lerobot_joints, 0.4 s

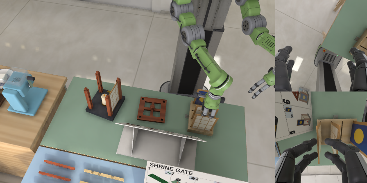R joints -20 15 53 30 138 121 -15, 571 -20 988, -1 0 -100, -99 12 0, 16, tips 18 -16 147, 18 16 146, -18 16 147, -18 -16 146. L joints 15 -35 84 59 129 137 -138, 427 290 1010, 0 0 -100, 32 -95 0, 126, tips 18 74 147, 18 -74 147, -18 -74 147, -18 74 147. Torso joints 840. Base. Camera 1245 -310 2031, -59 -5 -80, -9 100 0
{"right_j1.pos": -19.9, "right_j2.pos": 15.4, "right_j3.pos": 52.7, "right_j4.pos": 29.9, "right_j5.pos": 138.2, "right_j6.pos": 121.5, "right_j7.pos": -14.9, "right_grip.pos": 13, "right_thumb_x.pos": 18.4, "right_thumb_y.pos": -16.0, "right_thumb_z.pos": 146.5, "right_index_x.pos": 18.4, "right_index_y.pos": 15.9, "right_index_z.pos": 146.1, "right_middle_x.pos": -18.4, "right_middle_y.pos": 15.7, "right_middle_z.pos": 146.6, "right_ring_x.pos": -18.4, "right_ring_y.pos": -15.7, "right_ring_z.pos": 146.5, "left_j1.pos": 15.1, "left_j2.pos": -35.1, "left_j3.pos": 84.1, "left_j4.pos": 58.6, "left_j5.pos": 128.6, "left_j6.pos": 136.7, "left_j7.pos": -138.0, "left_grip.pos": 100, "left_thumb_x.pos": 18.4, "left_thumb_y.pos": 74.0, "left_thumb_z.pos": 146.6, "left_index_x.pos": 18.4, "left_index_y.pos": -74.1, "left_index_z.pos": 146.5, "left_middle_x.pos": -18.4, "left_middle_y.pos": -74.1, "left_middle_z.pos": 146.5, "left_ring_x.pos": -18.4, "left_ring_y.pos": 74.1, "left_ring_z.pos": 146.5, "t1.pos": 839.9, "forward.pos": 0.0, "left.pos": 0.0, "turn_left.pos": 0.0}

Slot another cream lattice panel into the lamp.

{"right_j1.pos": -19.5, "right_j2.pos": 17.9, "right_j3.pos": 48.8, "right_j4.pos": 29.2, "right_j5.pos": 139.9, "right_j6.pos": 118.4, "right_j7.pos": -13.5, "right_grip.pos": 13, "right_thumb_x.pos": 18.4, "right_thumb_y.pos": -15.2, "right_thumb_z.pos": 146.5, "right_index_x.pos": 18.4, "right_index_y.pos": 16.6, "right_index_z.pos": 146.1, "right_middle_x.pos": -18.4, "right_middle_y.pos": 15.5, "right_middle_z.pos": 146.6, "right_ring_x.pos": -18.4, "right_ring_y.pos": -15.5, "right_ring_z.pos": 146.5, "left_j1.pos": 15.1, "left_j2.pos": -35.1, "left_j3.pos": 84.0, "left_j4.pos": 58.6, "left_j5.pos": 128.6, "left_j6.pos": 136.7, "left_j7.pos": -138.0, "left_grip.pos": 100, "left_thumb_x.pos": 18.4, "left_thumb_y.pos": 74.0, "left_thumb_z.pos": 146.6, "left_index_x.pos": 18.4, "left_index_y.pos": -74.1, "left_index_z.pos": 146.5, "left_middle_x.pos": -18.4, "left_middle_y.pos": -74.1, "left_middle_z.pos": 146.5, "left_ring_x.pos": -18.4, "left_ring_y.pos": 74.1, "left_ring_z.pos": 146.5, "t1.pos": 839.9, "forward.pos": -0.1, "left.pos": -0.2, "turn_left.pos": 0.0}
